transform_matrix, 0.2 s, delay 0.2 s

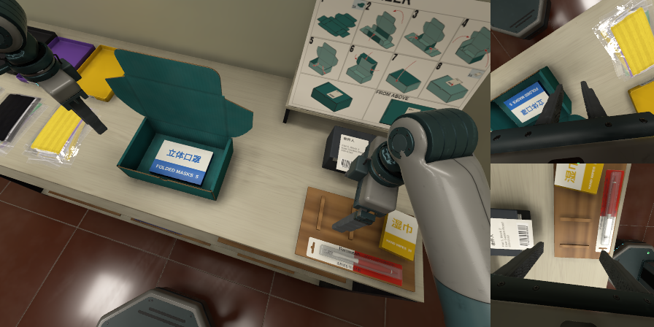R 661 -449 124, 0 1 -100, -99 10 0, 124. L 667 188 152, 0 0 -100, 37 93 0, 39. Base. Camera 446 -273 629, 42 12 -90, 29 -96 0
right matrix: -0.103 -0.995 0.000 0.661 -0.995 0.103 0.006 -0.449 -0.006 0.000 -1.000 0.124; gripper: 0.124
left matrix: -0.931 0.366 -0.002 0.667 0.366 0.931 0.001 0.188 0.003 0.000 -1.000 0.152; gripper: 0.039
base: 0.000 0.000 0.000

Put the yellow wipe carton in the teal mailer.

right matrix: -0.134 -0.991 0.005 0.656 -0.991 0.134 0.001 -0.575 -0.002 -0.004 -1.000 0.120
left matrix: -0.930 0.366 -0.003 0.667 0.366 0.930 0.001 0.188 0.003 0.000 -1.000 0.152
